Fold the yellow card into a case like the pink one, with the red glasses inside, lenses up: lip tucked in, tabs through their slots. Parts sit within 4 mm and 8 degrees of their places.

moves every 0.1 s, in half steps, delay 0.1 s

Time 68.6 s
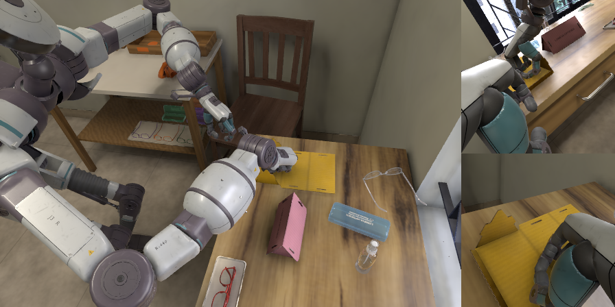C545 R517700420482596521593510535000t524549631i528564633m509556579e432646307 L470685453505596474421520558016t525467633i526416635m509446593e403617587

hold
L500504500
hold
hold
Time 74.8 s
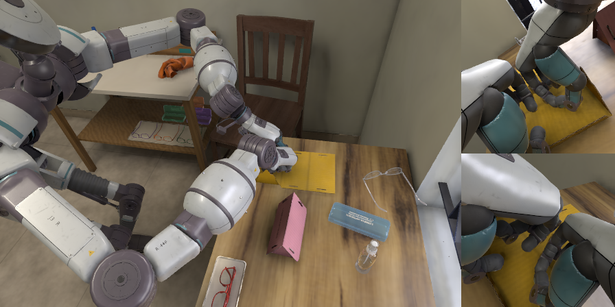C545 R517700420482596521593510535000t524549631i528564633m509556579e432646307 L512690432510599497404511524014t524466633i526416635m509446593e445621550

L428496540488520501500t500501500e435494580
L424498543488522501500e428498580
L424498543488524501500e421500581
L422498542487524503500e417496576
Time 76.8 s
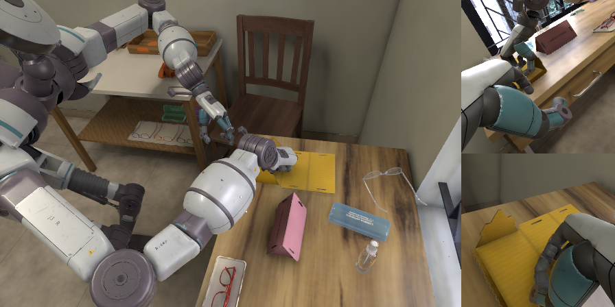C545 R517700420482596521593510535000t524549631i528564633m509556579e432646307 L467686455503596472423520560030t580429629i528353641m505404653e399617589

Lt485467477i505489489m501465479
Rt501504499i501496499 Lt488487492i503493492m500488489
Ri501497499 Lt494496499i501495495m500492492
L503512500
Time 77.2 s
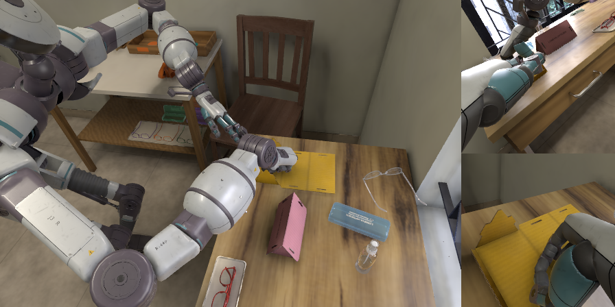C545 R517700420482596521593510535000t524549631i529564633m509556579e432646307 L467686455503596472423520560033t576374592i537325621m506316631e399617589

R496530501 L503530500t499500500
Ri500496500 L506554501t500500499
Rt500505500 L507574500t499499499
L512578499
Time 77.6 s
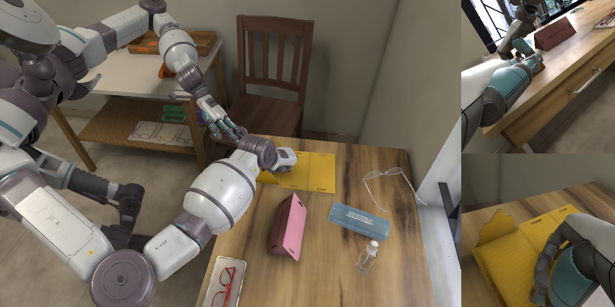C545 R517700420482596521593509535000t525549631i529564633m509556579e432646307 L467691455503596472423520560036t573373592i537322619m506310626e400619589

L516566498
L522544496e520516487
L526522495e521502489
L528506494
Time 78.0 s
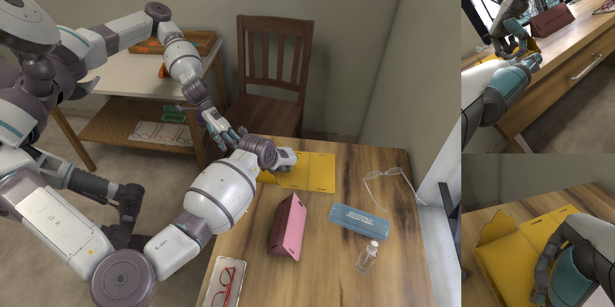C545 R517700420482596521593510536000t524548631i529563633m509556579e432646307 L470704454503596472423520560035t573372591i537323619m506310626e404625586

L528496494
L529492495
L529492495
L528498494
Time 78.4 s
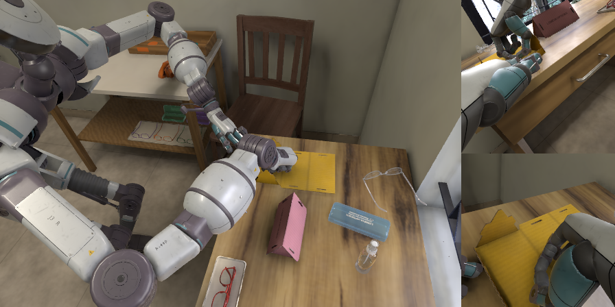C545 R517700420482596521593510536000t524548631i529563633m509556579e432646307 L475703453503596472423520560034t573372591i537323619m507312627e407624584

L526504495
L522510496m499498497
L516516498
L512518499
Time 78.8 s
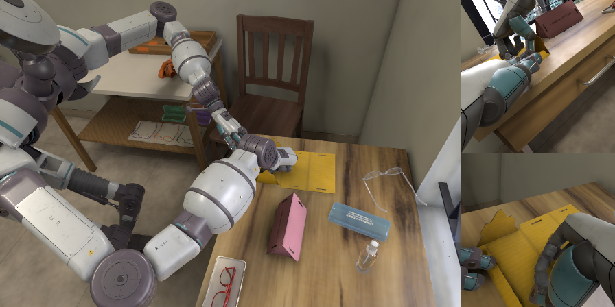C545 R517700420482596521593510536000t524548631i529563633m509556579e432646307 L479703452503596471423520561034t573372591i537323619m507311627e410624583

L507518500m498498498
L503514500m497499500
Lm497500500
Lm496501501
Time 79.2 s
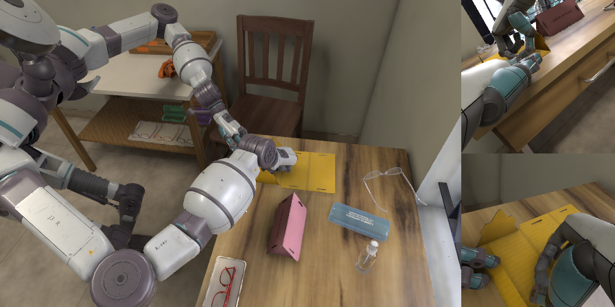C545 R517700420482596521593510536000t524549631i529563633m509556579e432646307 L480705452504596471423521560036t573372591i537323619m508309624e411626582

hold
Lm496502502
L503508500m497502503
L503512500m497503503
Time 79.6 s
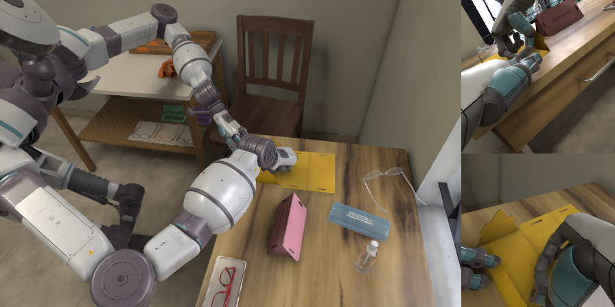C545 R517700420482596521593510536000t524549631i529563633m509556579e432646307 L480706452504596471423522561036t573372591i537323619m507309623e411626582

L503514500m497503504
L503514500
L503514500m496504505
L503514500m496504504
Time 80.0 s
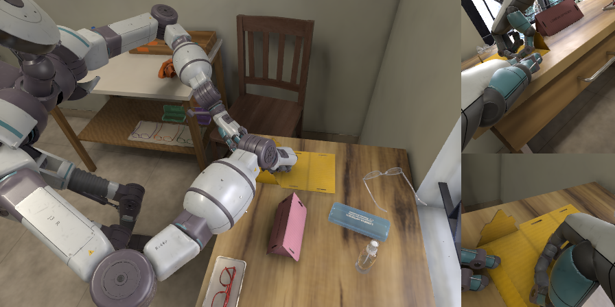C545 R517700420482596521593510536000t524549631i529563633m509556579e432646307 L480707452505595471424522560036t573372591i537323619m507308623e410627582

Rt501505499 L503514500
Lm496505506
Lm496507508
hold
Lm496508509
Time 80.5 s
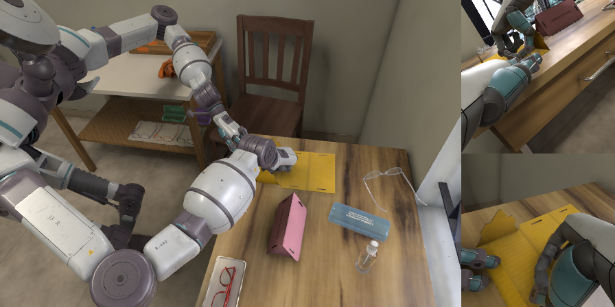C545 R517700420482596521593510536000t524549631i529563633m509556579e432646307 L480707451506595470424523560036t573372591i537323619m507308622e410628582

R503504500498500501500 L503514500m496508509
R497502500 L501516502m496509509
R496496501500500500500 L501518502m496509510
R494486499 Lm495510511
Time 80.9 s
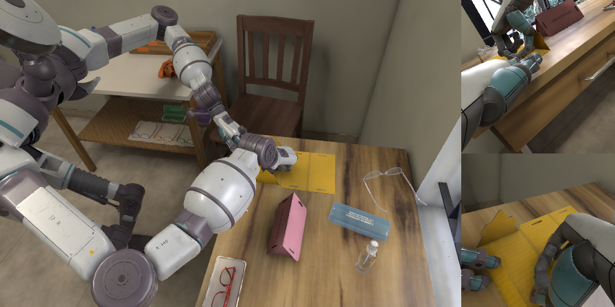C545 R516700420482596520593510536000t524549632i529564634m509556579e432646307 L481707452506595470424524561036t573372591i537323619m507308622e410628583

R497466500 Lm495509511
R500442500 Lm495511512
R502424499e509460496 L500516500m495512513
R500412497e511452494 L500518500
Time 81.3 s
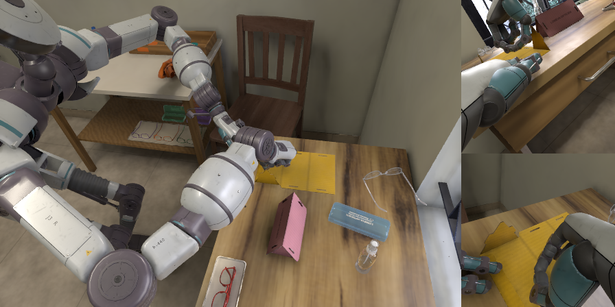C545 R516691420482596520593509536000t524549633i528564635m509556579e432644306 L481708451507595469424525560036t573372591i537323619m507308623e409628583

R497412490e506452488 Lm495512513
R491416479 Lm495513513
R488426464t500501500i500499500m500501498 Lm494514514
R483438455t500500499i499500500m500500502
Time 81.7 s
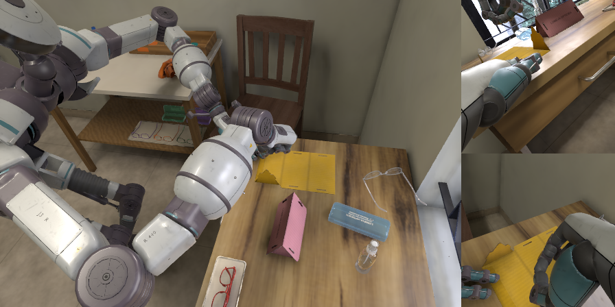C545 R514672417483596520593509536000t524548633i528564635m509556579e433634304 L481708451507595469424526560036t573372591i537323619m507308623e409629583

R483454458i500500499m500499504 L498518501m494514514
R487470467t500501499m500499505 L498520501m495515515
R494486482i500499500m500499504 Lm495515515
R500494493i500499500
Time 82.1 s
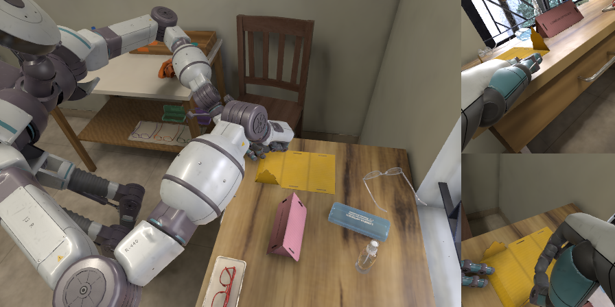C545 R511663409483596520593509536000t524548632i528565635m509555582e429630297 L481708451508595469425526560036t573372591i537323619m506309623e409629583

Rm500500502 Lm495516516
Rm500500501
Lm495517517
Rt501502500i500498499
R503504500
R506506501 Lm495518517
hold
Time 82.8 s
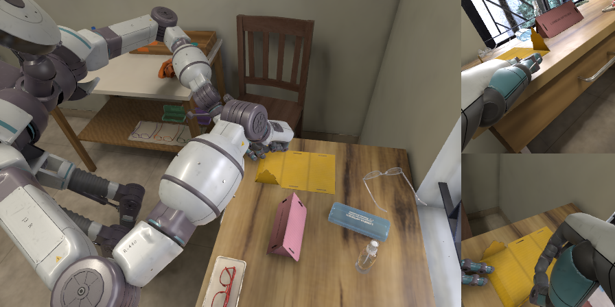C545 R511663408482596520593510536000t524548633i528564635m509555585e428630297 L481708451508595469425526560036t573372591i537323619m506309624e409629583

Lm495518518
Lm495518518
hold
Rt500501500i500499500
Rt500497503i499506507m500499505 Lm495518517
Rt498482515i496526518m499503529
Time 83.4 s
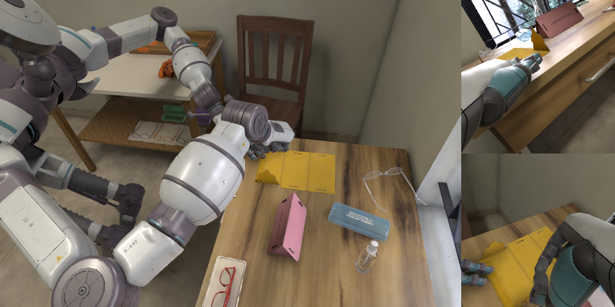C545 R511663409482596520593510536000t524548633i528565635m509555585e428630297 L481708451508595469425526560035t573372591i537323619m506309625e409629583

Rt500462521i497547519m497526556
Rt498450514i502554508m497567559 Lm495518517
Rt499461504i505536500m499563536
Rt499477498i505516498m500540510 Lm495519517
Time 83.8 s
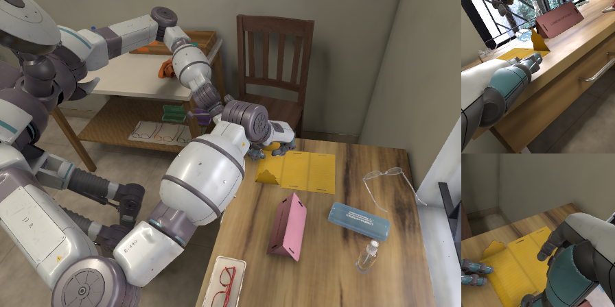C545 R511663409482596520593510536046t523519653i524604656m506568633e428630297 L481707451508595469425527560035t573372591i537323619m506310625e409629583

Rt500490498i503504499m500518500
Rt500496499m500511500
Rm500507500
R500502497t500501500i500496501m500498499
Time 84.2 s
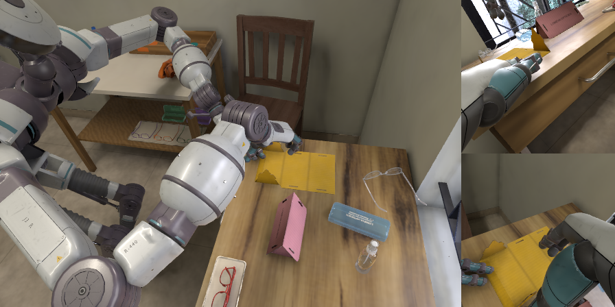C545 R511663408482596520593510536119t522487652i530630654m506626655e428630297 L481707451508595469425527560035t573372591i537323619m506310625e409629583

R495502486499504498500t500505501i500492501m500492499 L497520502
R486500468498508497500t499508501i500490501m500490500e477490473
R472500441494512492500t499510501i500490500m500490500e455484451 Lm495519518
R462498418490518490500t500510500i500490500m500490500
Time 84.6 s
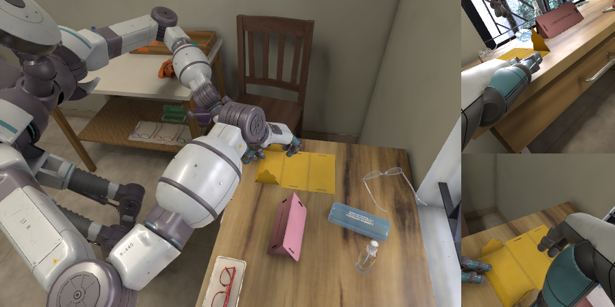C545 R510663406484597520594509533109t522492653i530621655m506622654e426629294 L481707451508595469425526560035t573372591i537323619m506310625e409629583

R454500404489520489500t500510500i500490500m500489500
R453500400487522487500t500510500i500490500m500489500 Lm496520518
R453502395487522487500t500510500i500490500m500489500e413486436
R452500398487522487500t500511500i500490500m500490500e410480438
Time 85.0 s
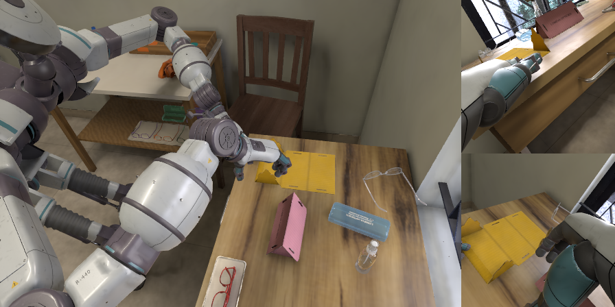C545 R502663389494599515598503522086t522503653i530609655m506610654e411627281 L481707451508595469425526560035t573372591i537323619m506310625e409629583

R452500398486522488500t500511500i500490500m500490500e413482446 L497520502
R451502399487522490500t500510500i500495500m500495500e412482451
R452502398487524490500t500509500i500495500m500495500
R452500398487524487500t500499500m500499500
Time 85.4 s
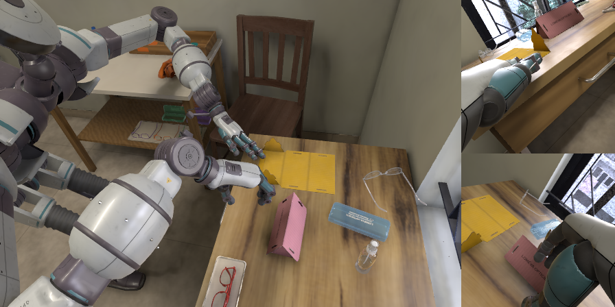C545 R491662365506600505600493504057t521518653i530596655m506596654e392623268 L481707451508595469425526560035t573372591i537323619m506310625e409629583

R452500398487522487500t500502499i500494499m500497499 L497520502
R452502398486522488500t500501500i500498500m500498500
R455508401487520490500t500501500i500499500m500499500
R458514406490518490500t500505500i500497500m500499500
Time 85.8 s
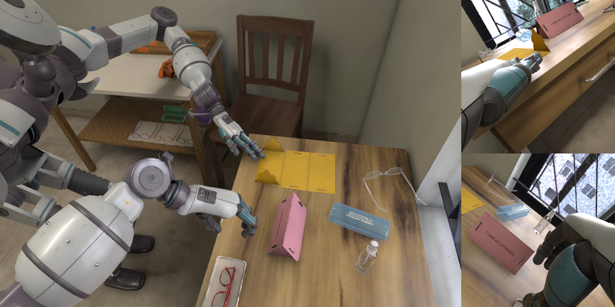C545 R481662343516599495598483488050t521522653i530591654m506593654e371620260 L481707451508595469425526560035t573372591i537323619m506311626e409629583

R463528415492512493500t500502500i500501500
R466544426495508496500
R471554432
R474554439 Lm496519518
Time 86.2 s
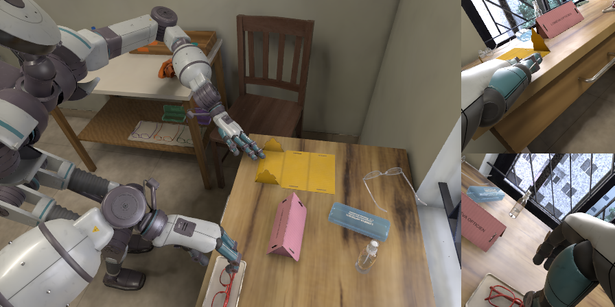C545 R474666326521597488595477481047t522524653i530591655m506592654e352617257 L481707451508595469425526560035t573372591i537323619m506310626e409629583

R482544453
R490530470
R496514485
hold
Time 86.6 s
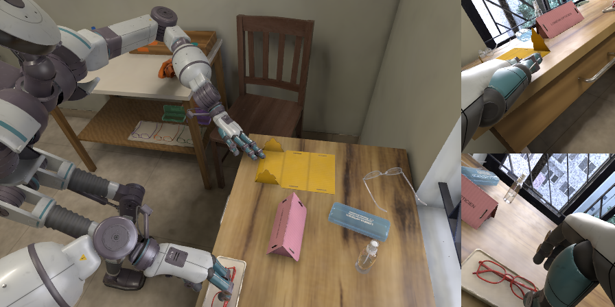C545 R468676314521597487595477480047t521524653i530592655m506592654e341613256 L481707451508595469425526560035t573372591i537323619m506310626e409629583

R501502502
hold
R503504500
R507512500
R512522499
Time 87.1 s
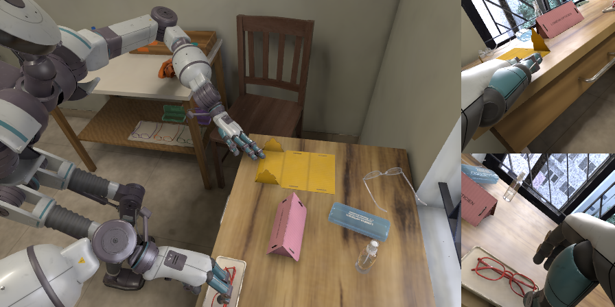C545 R468677314521597487595477480047t521524653i530592655m506592654e340613256 L481707451508595469425526560035t573372591i537323619m506310626e409629583

R519534498
R522544496
R519546495
R513542497
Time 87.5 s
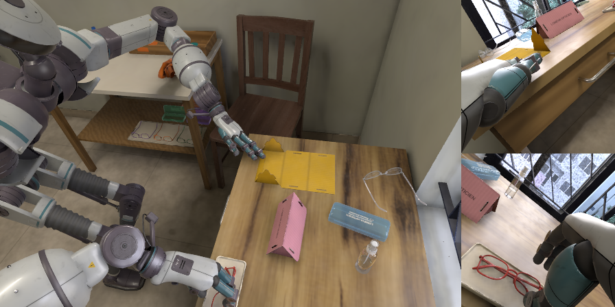C545 R471683313521597487595477479047t521524653i530592655m506592654e343615256 L481707451508595469425526560035t573372591i537323619m506310626e409629583

R507532500 Lm496520517
R503524500
R500514500
L497520502
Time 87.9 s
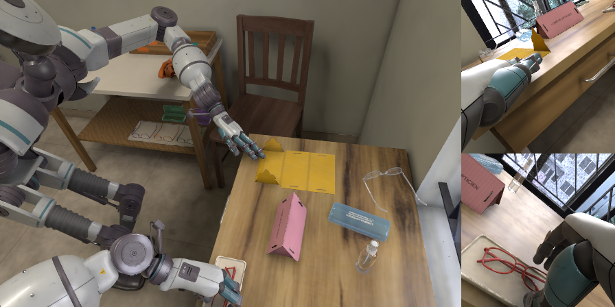C545 R472689313521597487595477480047t521524653i530592655m506592654e346618256 L481707451508595469425526560035t573372591i537323619m506311626e409629583

Lm496520518
Rt500501500i500498500 Lm496521518
Rt500505500i500495500m500496500
Rt500508500i500492500m500492500 Lm496521519
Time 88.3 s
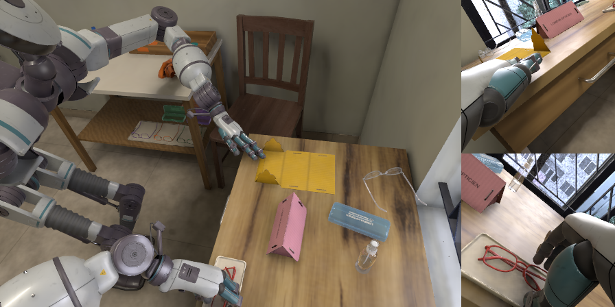C545 R472690313521597487595477480047t521524653i530592655m506592654e346618256 L481707451508595469425526560035t573372591i537323619m506311626e409629583

Rt500510500i500490500m500490501
Rt500510500i500489500m500489500
Rt500501499i500499499m500501499 L497520502m496520518
Rt500503498i500499498
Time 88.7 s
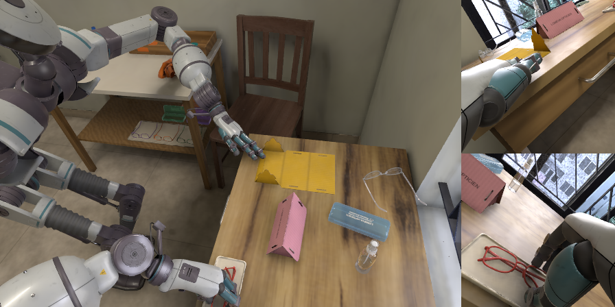C545 R472690313521597487595476480035t521529654i530584656m506584656e346618256 L481707451508595469425526560035t573372591i537323619m506311626e409629583

Lm495519518
Rt500507499i500496500m500497500
hold
hold
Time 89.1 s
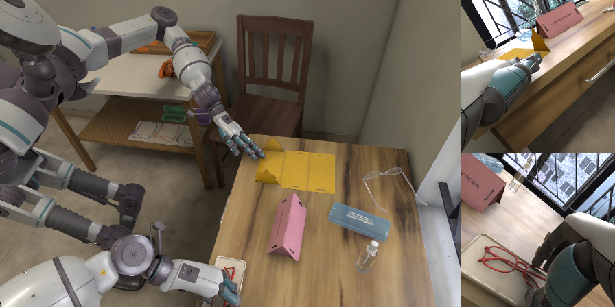C545 R472690313521597487595477480036t521530653i530585655m506586654e346618256 L481707451508595469425526560035t573372591i537323619m506311626e409629583

R503494500
R503484500
R504466505
R504452509
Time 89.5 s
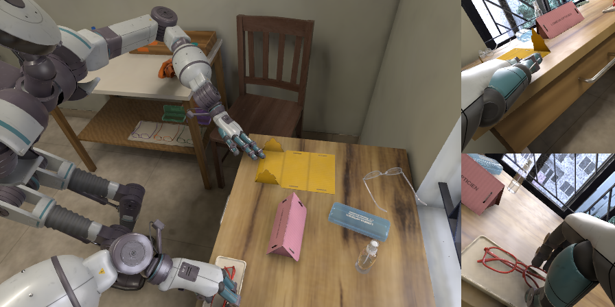C545 R472688313521597487595477480035t521529653i530585655m506586655e345617256 L481707451508595469425526560035t573372591i537323619m506311626e409629583

R509438521 Lm496519517
R514430535e528494501
R522422549
R527420562 L497520502
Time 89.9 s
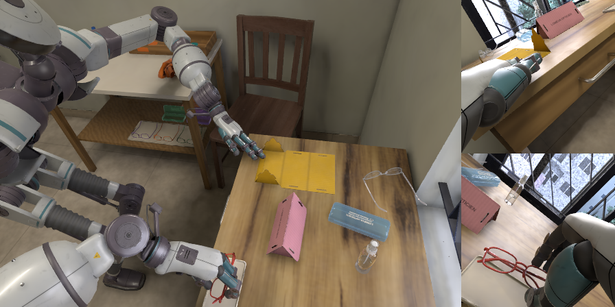C545 R474675318521597487595477479035t521529653i530585655m506586655e347616256 L481707451508595469425526560035t573372591i537323619m506311627e409629583

R529436574 Lm496518516
R534456580
R538476589
R543490596 Lm495518516
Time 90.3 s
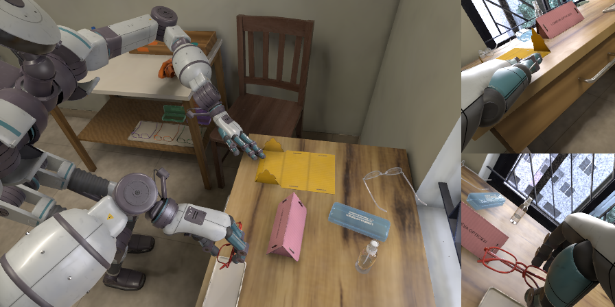C545 R480662333521597487595477480035t521529653i530585655m506586655e363619258 L481707451508595469425526560035t573372591i537323619m506311626e409629583

R544500600e623524542
R542502601t501505499 Lm495517516
R542502601
R542502601
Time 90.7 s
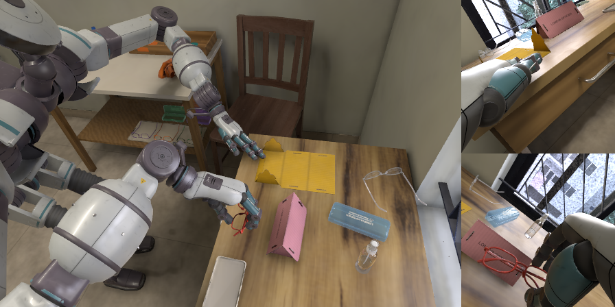C545 R488662354521597487595477480035t521529653i530585655m506586655e387624266 L481707451508595469425526560035t573372591i537323619m506311626e409629583

R544502600e608520568
R542502601e603512572
R542502601e598510576
R542502601e594512579
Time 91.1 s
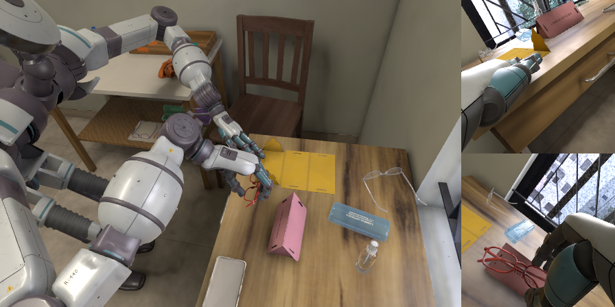C545 R497662375521597487595477479035t522529653i530585655m506586655e410628280 L481707451508595469425526560035t573372591i537323619m506310626e409628583

R544500600e587510584
R542500601e581508586
R542500601e575506588
R541504600e569504590
